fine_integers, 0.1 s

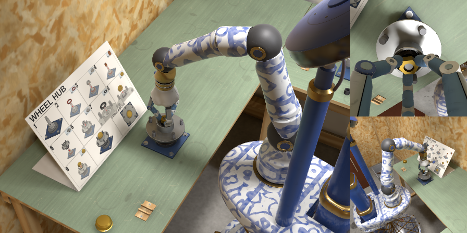R 432 126 964, 0 1 -100, -89 -45 -1, 22, tips 0 -19 146, 16 9 146, -18 9 147. Base. Camera -353 988 2203, 45 -52 -73, -76 -65 0
43185,12636,96430,-26692,16424,-9,2249,0,-1865,14623,1635,946,14644,-1822,870,14660,0,0,0

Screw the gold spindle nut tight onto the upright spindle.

43181,12497,96512,-26836,16191,-8,793,0,-1565,14523,1334,746,14544,-1423,770,14560,0,2,1
